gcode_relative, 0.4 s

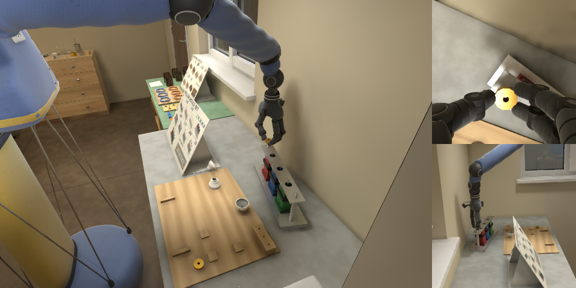R 961 -250 917, 1 0 -100, 33 -94 0, 22, tips 0 -23 177, 15 22 178, -15 22 178. Base. Camera 462 -1011 1471, 27 79 -54, 94 -34 -4

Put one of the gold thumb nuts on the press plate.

G91 G1 X0.7 Y0.2 Z-1.2 A0.0 B0.0 C0.0 S7.2
